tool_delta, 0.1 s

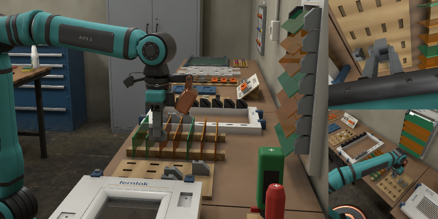R -20 347 1072, 0 100 -1, 15 1 99, 21. Base. Camera 483, 0 26 97, 100 1 0

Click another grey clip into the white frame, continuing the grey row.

R485567501499500500479 B500500500
